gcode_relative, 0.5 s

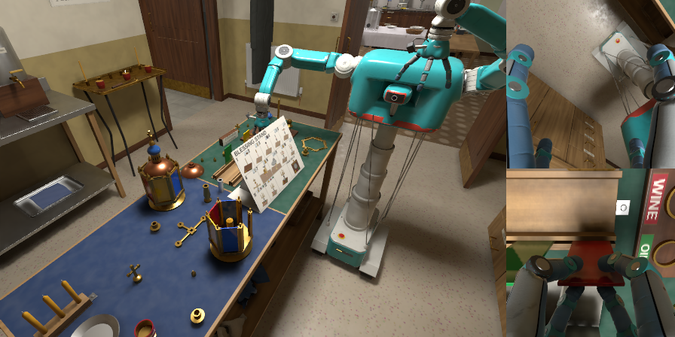R 350 -573 923, 0 0 -100, -72 69 -1, 24, tips 0 -19 123, 19 0 123, 0 19 123, -18 0 123. L 414 67 1359, 0 0 -100, 0 -100 0, 126, tips 0 73 123, 73 0 123, 0 -73 123, -73 0 123. Base. Camera 1430 54 1645, -68 -43 -60, -53 85 -1

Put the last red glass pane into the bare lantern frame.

T1 G91 G1 X-0.2 Y-0.2 Z0.5 A0.0 B0.0 C0.0 S9.1
T1 M100 (thumb) 0.0 9.1 -0.1
T1 M100 (index) -10.1 0.0 0.3
T1 M100 (middle) 0.0 -8.0 0.4
T1 M100 (ring) 8.8 0.0 0.4
M100 (base) 0.1 0.0 0.0
